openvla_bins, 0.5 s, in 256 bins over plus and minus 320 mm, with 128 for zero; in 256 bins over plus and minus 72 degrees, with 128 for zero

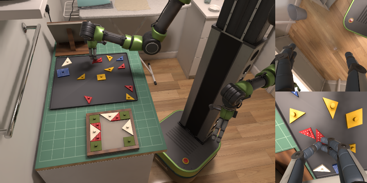R -267 -215 1278, -4 68 73, -1 73 -68, 0, tips 0 -6 144, 12 8 147, -12 5 146. L 399 200 1002, -16 92 36, 53 -23 82, 126, tips 0 75 145, 12 -74 147, -12 -74 147. Base. Camera 870, 5 -68 -73

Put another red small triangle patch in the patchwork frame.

136 150 104 130 103 102 0 128 128 128 128 128 128 128 128 128 128 128 128 128 128 128 255 128 128 128 128 128 128 128 128 128 128 128 128
